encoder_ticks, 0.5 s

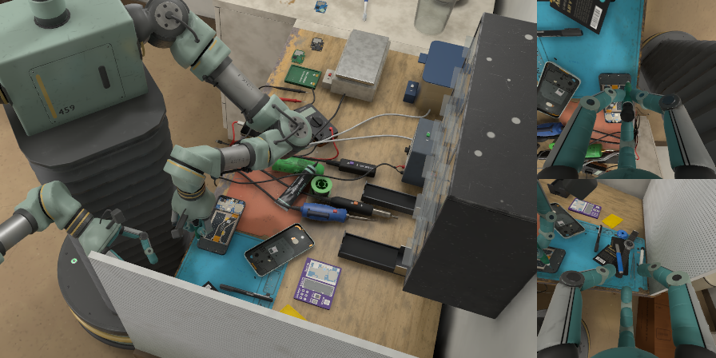R joints 78 31 -126 142 15 -94 -130, 411 -30 141, 71 50 -50, 49 -86 -15, 36, tips 0 -26 146, 23 13 147, -22 12 146. L joints 50 31 -64 131 126 -150 -138, 345 123 100, 0 0 -100, -28 -96 0, 6, tips 0 14 146, 9 -5 147, -8 -3 146. Torso joints 376. Base. Camera 1015 -79 1259, -50 29 -82, 48 87 1
2934,2401,609,3667,2219,976,563,36,0,-26,146,23,13,147,-22,12,146,2616,2398,1325,3536,3485,345,476,6,0,14,146,9,-5,147,-8,-3,146,376,0,0,2048

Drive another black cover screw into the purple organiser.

2934,2401,609,3667,2219,977,563,36,0,-25,146,22,13,146,-22,12,146,2609,2397,1329,3535,3483,340,455,17,1,-14,128,-13,15,127,10,13,131,376,0,0,2048
